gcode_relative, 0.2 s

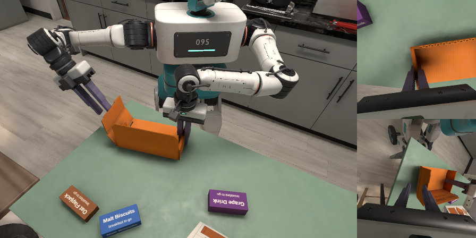R 297 -360 105, 17 47 -87, 30 81 50, 39. L 395 -87 29, 0 1 -100, -34 -94 -1, 9. Base. Camera 856 -164 608, -70 9 -71, 10 99 2

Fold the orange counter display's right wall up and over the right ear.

T1 G91 G1 X5.4 Y16.5 Z-4.8 A0.0 B0.0 C0.0 S39.0
T2 G91 G1 X0.5 Y0.5 Z-5.5 A0.0 B0.0 C0.0 S0.0
